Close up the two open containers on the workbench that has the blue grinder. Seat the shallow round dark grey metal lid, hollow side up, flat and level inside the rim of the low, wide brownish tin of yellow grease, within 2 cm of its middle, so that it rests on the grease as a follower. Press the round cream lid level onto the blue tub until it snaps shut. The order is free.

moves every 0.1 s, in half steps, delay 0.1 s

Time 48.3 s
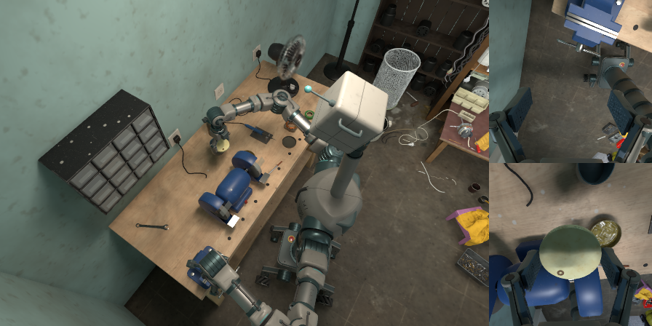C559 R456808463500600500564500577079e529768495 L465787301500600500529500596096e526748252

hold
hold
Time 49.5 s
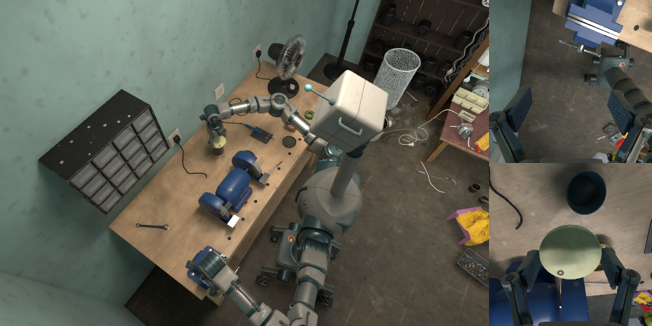C559 R448822479501600499564500577079e527774495 L465788300500600500529500596096e526749251

R475552571
R480538555
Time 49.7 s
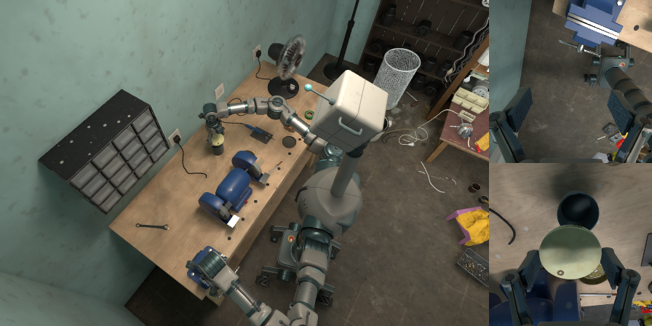C559 R446827485501600499564500577079e526778494 L465788300500600500529500596096e526749251

R488526536
R495510517
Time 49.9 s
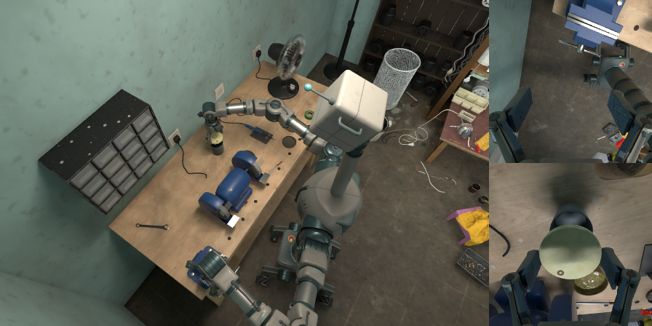C559 R443832492501600499564500577079e524781493 L465788300500600500529500596096e526749251

hold
hold
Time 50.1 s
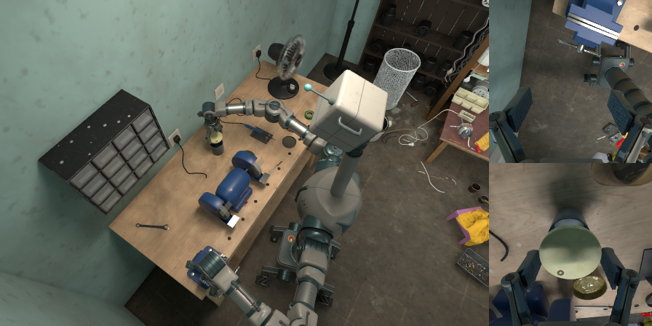C559 R442833494500600500564500576079e523781492 L465788300500600500529500596096e526749251

hold
hold
hold
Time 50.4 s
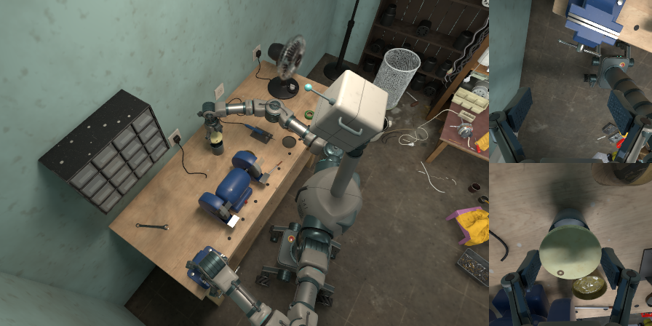C559 R442833494500600500564500577079e523781492 L465788300500600500529500596096e526749251

R502496499
hold
hold
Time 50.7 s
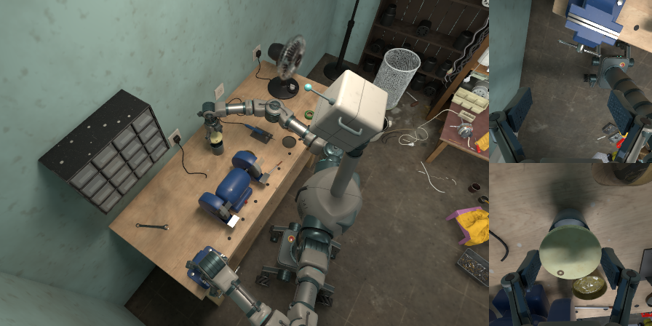C559 R442833494500600500564500577079e523781492 L465788300501600500529500596096e526749251

hold
R504514499
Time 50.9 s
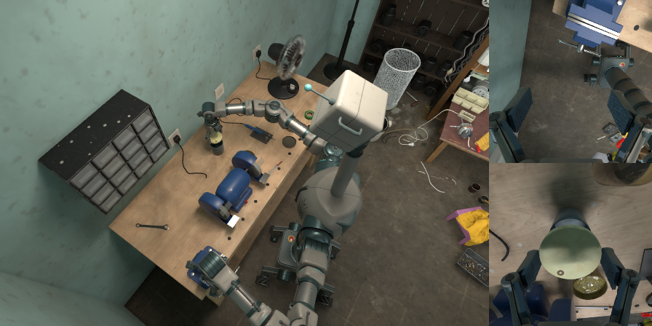C559 R442833493500600500564500577079e523781492 L465788300500600500529500596096e526749251

R504532499
R504546499
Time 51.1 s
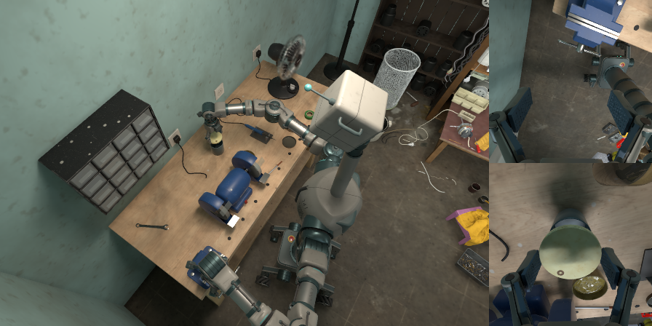C559 R442834493500600500564500577079e523782492 L465788300500600500529500596096e526749251

R504548499498498501500
R506540501
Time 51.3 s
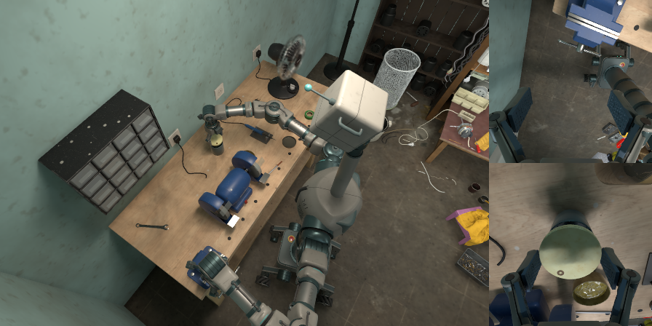C559 R442839493500600500564500577079e523784492 L465788300500600500529500596096e526749251

R504526502
R503520500
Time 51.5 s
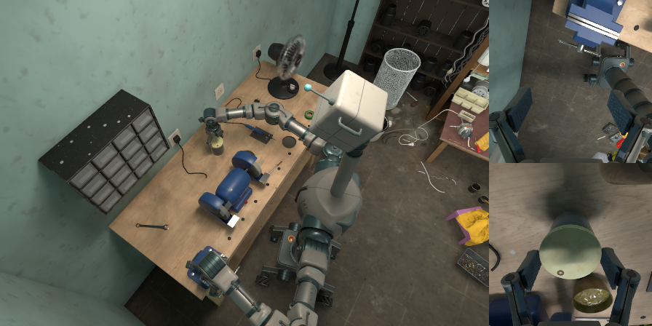C559 R442844493500600500564500577079e523787493 L465788300501600500529500596096e526749251

R503520500
R503528500
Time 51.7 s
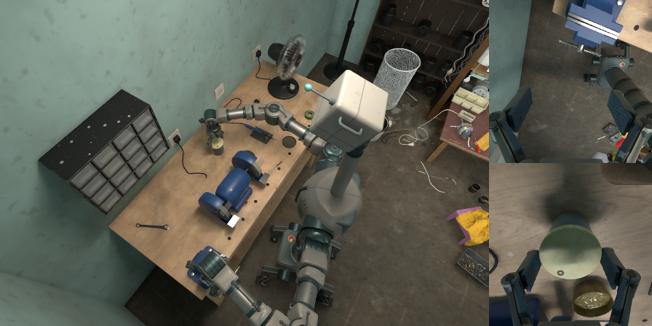C559 R442846493500600500564501577079e523788493 L465788300500600500529500596096e526749251

R503534500
R503530500 L498498504
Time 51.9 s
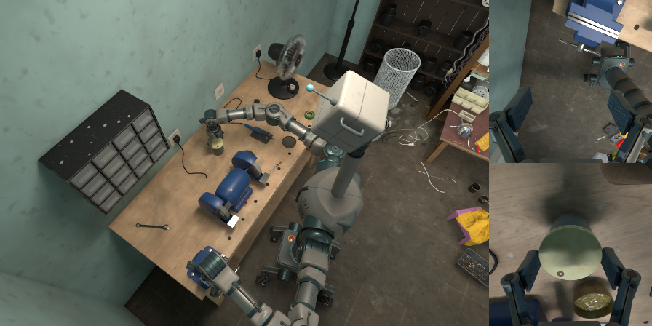C559 R442846493499600500564501577080e523788493 L465788300500600500529500596096e526749251

hold
hold
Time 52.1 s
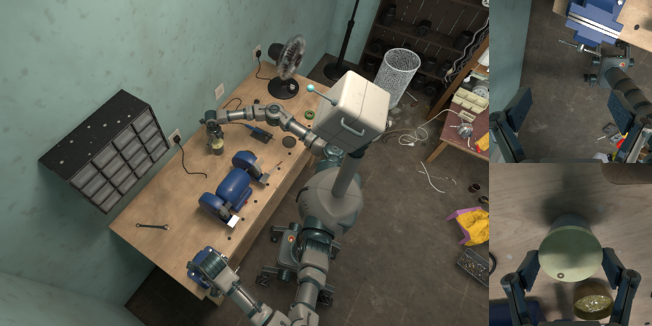C559 R443848493499600500564501577079e523789493 L465788300500600500529500596096e526749251

hold
R503510500
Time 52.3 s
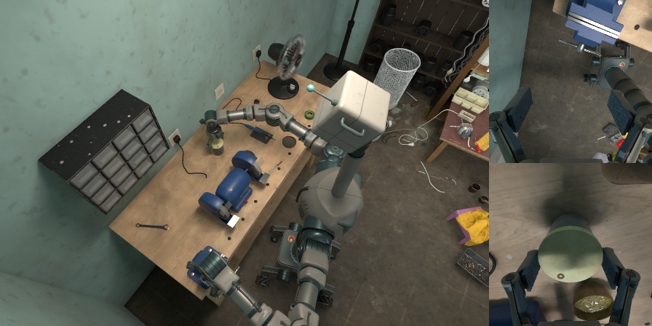C559 R443848493499600500564501577079e523789493 L465788300500600500529500596096e526749251

R503496500
R503484500
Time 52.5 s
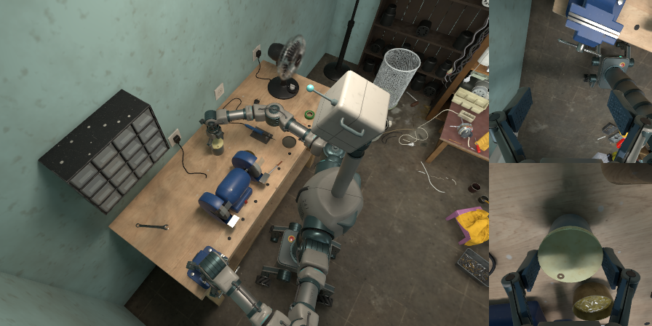C559 R443848493499600500564500577079e523789493 L465788300500600500529500596096e526749251

R503474500
hold
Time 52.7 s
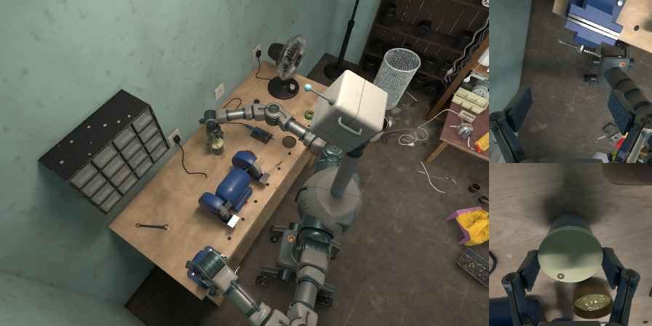C559 R442847493500600500564500577078e523788493 L464788300501600500529500596096e526749251

R504488499
hold
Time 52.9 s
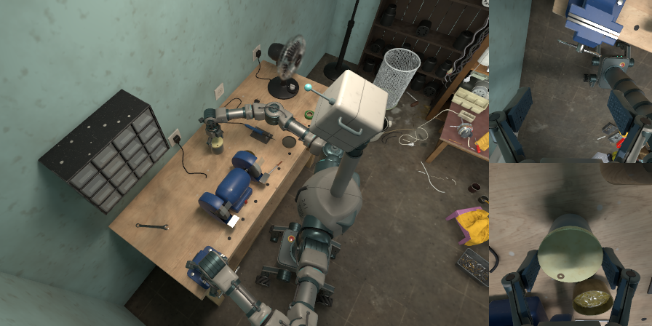C559 R442845493500600500564500577078e523787493 L465788300500600500529500596096e526749251

hold
R504504502
